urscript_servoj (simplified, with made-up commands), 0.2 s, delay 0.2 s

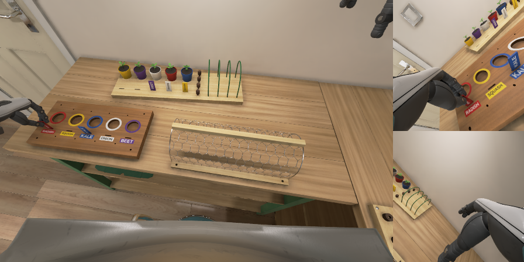R joints 81 47 -29 107 61 -113 35, 502 -308 388, 0 0 -100, 100 0 0, 96, tips 15 -12 123, 21 106 124, 4 106 125. L joints 38 91 -60 92 96 -19 -8, 447 543 73, 9 -1 -100, -99 7 -9, 0, tips 15 -39 125, 24 -54 125, 7 -55 125. Torso joints 321. Base. Head 2 58. Camera 132 2 542, 53 1 -85, 3 -100 0
right: servoj([1.4163, 0.8279, -0.5063, 1.8673, 1.0716, -1.9779, 0.6132])
right: rq_move(0)
right: set_thumb([0.015, -0.012, 0.123])
right: set_index([0.021, 0.106, 0.124])
right: set_middle([0.004, 0.106, 0.125])
left: servoj([0.6664, 1.5909, -1.0537, 1.6035, 1.6770, -0.3396, -0.1354])
left: rq_move(255)
left: set_thumb([0.015, -0.039, 0.125])
left: set_index([0.024, -0.054, 0.125])
left: set_middle([0.007, -0.055, 0.125])
set_torso([0.321])
set_base([0.000, 0.000, 0.0000])
set_head([0.0267, 1.0148])

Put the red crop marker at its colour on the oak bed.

left: rq_move(239)
left: set_thumb([0.015, -0.036, 0.125])
left: set_index([0.025, -0.058, 0.126])
left: set_middle([0.007, -0.059, 0.126])
